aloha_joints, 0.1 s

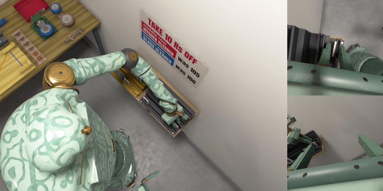R joints -30 48 -26 125 110 27 95, 326 -219 220, 90 32 -29, 28 -94 -18, 110. L joints 65 22 -108 72 -113 37 -16, 483 61 104, 20 -40 -89, -89 -46 0, 21. Torso joints 545. Base. Camera 250 -129 1373, 7 29 -95, 97 -23 0
[1.143, 0.389, -1.878, 1.263, -1.972, 0.637, -0.277, 0.19, -0.520, 0.838, -0.454, 2.186, 1.928, 0.476, 1.652, 1.00, 0.545, 0.000, 0.000, 0.000]

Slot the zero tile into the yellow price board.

[1.126, 0.382, -1.876, 1.239, -1.962, 0.624, -0.294, 0.19, -0.520, 0.838, -0.455, 2.186, 1.928, 0.477, 1.651, 1.00, 0.545, 0.000, 0.000, 0.000]
